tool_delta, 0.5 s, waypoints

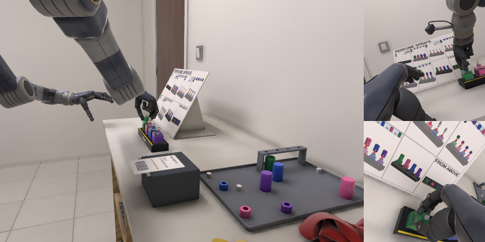R -146 233 1010, 0 100 1, 99 0 14, 13, tips 14 33 124, 23 58 124, 7 64 125, -10 43 56, -22 41 51. L -364 221 1111, 73 66 -15, -67 66 -33, 96, tips 15 12 123, 21 -106 124, 4 -106 125, -13 -107 122, -28 -104 102. Base. Camera 1149, 0 24 97, 100 -1 0

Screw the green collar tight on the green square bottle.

R500500473500500499512t501494500i500509501m500505500r500498502l501499500 L500500500500500500500 B501500501
